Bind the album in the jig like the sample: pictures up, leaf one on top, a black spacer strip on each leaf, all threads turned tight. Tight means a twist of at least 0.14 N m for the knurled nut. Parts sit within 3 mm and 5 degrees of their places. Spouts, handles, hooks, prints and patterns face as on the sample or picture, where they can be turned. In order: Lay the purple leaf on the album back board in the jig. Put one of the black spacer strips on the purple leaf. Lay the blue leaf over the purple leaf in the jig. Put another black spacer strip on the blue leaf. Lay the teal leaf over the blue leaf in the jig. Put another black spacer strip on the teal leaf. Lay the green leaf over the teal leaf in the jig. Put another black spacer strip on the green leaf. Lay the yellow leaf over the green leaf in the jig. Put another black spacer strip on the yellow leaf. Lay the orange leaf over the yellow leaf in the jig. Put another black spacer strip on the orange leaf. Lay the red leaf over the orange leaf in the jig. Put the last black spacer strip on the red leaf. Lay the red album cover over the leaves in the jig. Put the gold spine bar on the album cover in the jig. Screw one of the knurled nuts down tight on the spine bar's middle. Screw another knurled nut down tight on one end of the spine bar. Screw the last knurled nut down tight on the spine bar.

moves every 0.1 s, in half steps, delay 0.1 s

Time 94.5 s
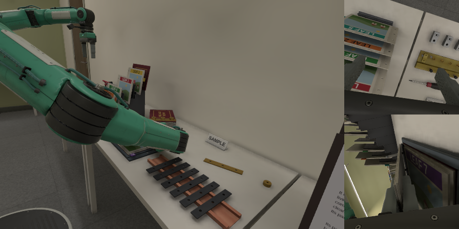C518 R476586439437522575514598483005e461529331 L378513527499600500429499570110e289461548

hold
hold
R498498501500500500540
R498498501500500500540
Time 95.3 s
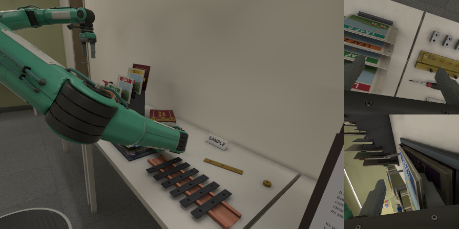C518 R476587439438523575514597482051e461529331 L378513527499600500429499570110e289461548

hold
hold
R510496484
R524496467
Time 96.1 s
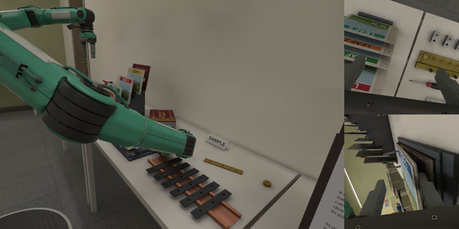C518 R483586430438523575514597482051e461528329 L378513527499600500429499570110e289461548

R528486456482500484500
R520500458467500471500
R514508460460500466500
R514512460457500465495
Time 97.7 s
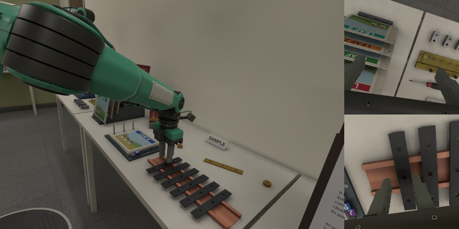C518 R500592395498600503564503423033e463503315 L378513527499600500429499570110e289461548

hold
hold
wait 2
R496498502
Re507494510
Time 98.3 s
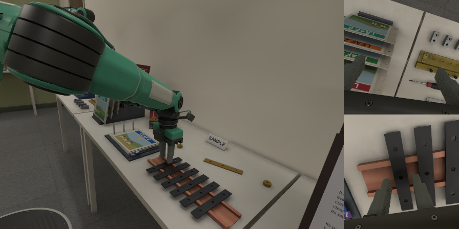C518 R501592395500600501564501423033e463503315 L378513527499600500429499570110e289461548

hold
hold
hold
R498512501
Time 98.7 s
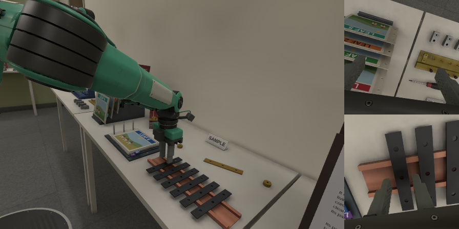C518 R500592395500600501564501423033e463502316 L378513527499600500429499570110e289461548

R498524501
R498524501
R497516499
R497508499
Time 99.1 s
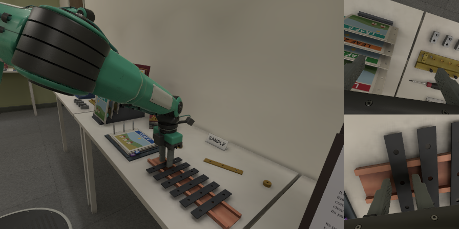C518 R501597395500600501564501423033e464504317 L378513527499600500429499570110e289461548

R497500499
hold
R497496499500500500467
hold
hold
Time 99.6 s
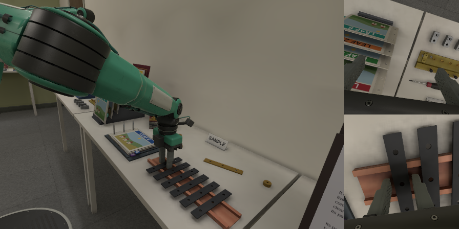C518 R500597395500600501564501423031e464504317 L378513527499600500429499570110e289461548

hold
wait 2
R496482502
R493464508
R479448521
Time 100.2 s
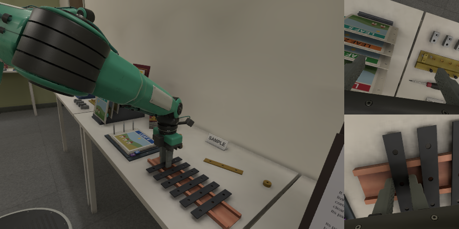C518 R500596395500600501564501423023e463504317 L378513527499600500429499570110e289461548

R463440539
R450444554
R442456565
R438474571
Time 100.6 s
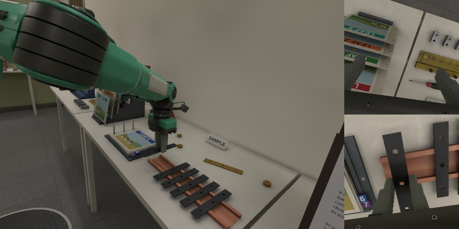C518 R494585403500600501564501423023e464502318 L378513527499600500429499570110e289461548

R436490576
R433498578
R434498575
R432498576
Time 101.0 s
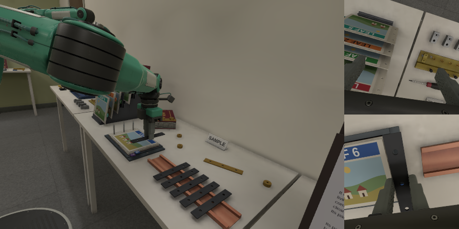C518 R478582421500600501564501423023e469508331 L378513527499600500429499570110e289461548

R434498575
R432498576e514522577
R434498575e511520581
R435498573e508522582
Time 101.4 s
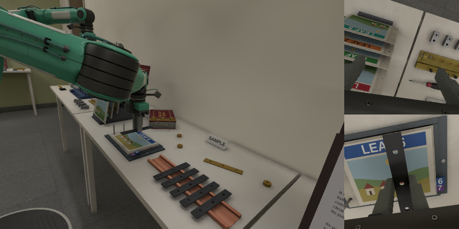C518 R466582435500600500564501423023e471512343 L378513527499600500429499570110e289461548

R439500568
R452498553
R468498535
R484498514
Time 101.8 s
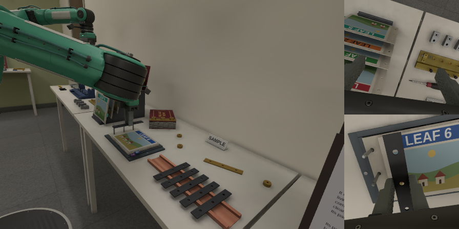C518 R453582450500600500564500423023e472516359 L378513527499600500429499570110e289461548

R495498503
hold
hold
hold
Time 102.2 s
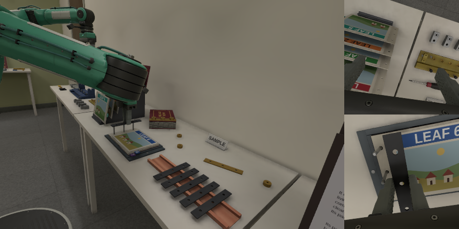C518 R451581452500600501564501423023e472517361 L378513527499600500429499570110e288461548

hold
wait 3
R489500510
R479500521
R475502527
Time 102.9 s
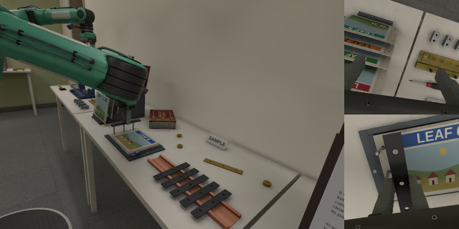C518 R450582453499600501564501423023e472517362 L378513527499600500429499570110e288461548

R477504526
R485508516
R493512503
R497512499
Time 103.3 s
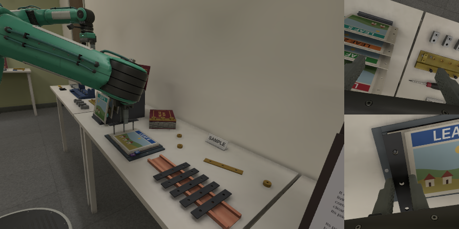C518 R446583458499600500564501423023e471519368 L378513528499600500429499570110e289461548

R499510498
R499508498
R499508498
R499506498
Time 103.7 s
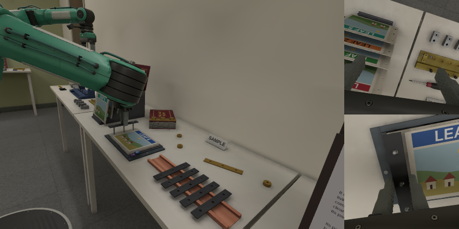C518 R446586458500600501564501423023e471520368 L378513527499600500429499570110e288461548

hold
hold
R497502499
R498498501
hold
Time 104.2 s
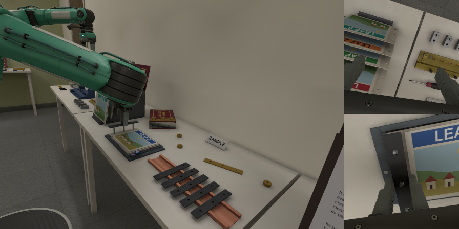C518 R446586458500600500564501423023e471521368 L378513527499600500429499570110e289461548

hold
R497502499
R497506499
R499504498
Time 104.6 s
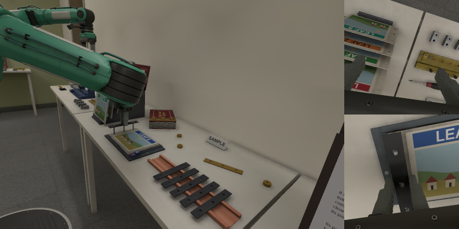C518 R446586458499600500564501423023e471521368 L378513527499600500429499570110e288461548

hold
hold
hold
R498510496
R498522496
